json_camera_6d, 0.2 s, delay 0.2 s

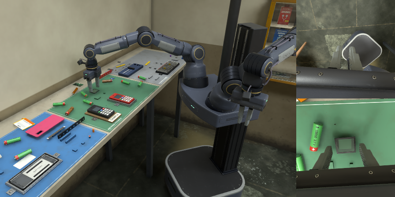R -321 -66 1440, 0 87 49, 41 -45 79, 59. L 356 83 901, -1 87 49, -80 -30 52, 15. Base. Camera 1535, 1 -87 -49
{"right": {"position": [-0.321, -0.066, 1.440], "rotation": [-0.910, -0.207, 0.358, 0.414, -0.448, 0.793], "gripper": 0.059}, "left": {"position": [0.356, 0.083, 0.901], "rotation": [-0.600, 0.388, -0.700, -0.800, -0.303, 0.518], "gripper": 0.015}, "base": [0.000, 0.000, 0.000]}

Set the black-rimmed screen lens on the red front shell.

{"right": {"position": [-0.321, -0.059, 1.443], "rotation": [-0.910, -0.209, 0.358, 0.414, -0.447, 0.793], "gripper": 0.059}, "left": {"position": [0.355, 0.083, 0.901], "rotation": [-0.600, 0.387, -0.700, -0.800, -0.303, 0.518], "gripper": 0.015}, "base": [0.000, 0.000, 0.000]}
